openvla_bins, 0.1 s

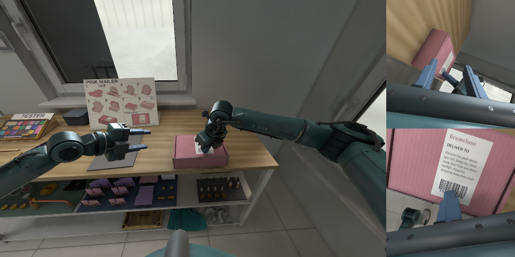R 51 91 541, -16 65 74, 82 -32 47, 0. L -178 41 477, 64 -2 77, 31 -91 -27, 50. Base. Camera 1207, 0 -82 -57

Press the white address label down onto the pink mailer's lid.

129 120 122 129 128 128 93 128 128 128 128 128 128 115 128 128 128
